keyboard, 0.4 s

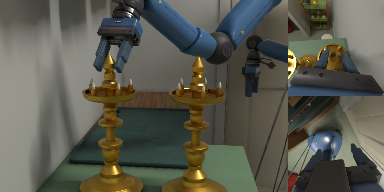R 495 388 1793, 0 100 0, 49 0 87, 94. L -83 137 929, -26 76 -59, -92 0 40, 44. Base. Camera 1230, 0 22 98, 100 0 0

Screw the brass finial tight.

L> d1 f11 i22 l10
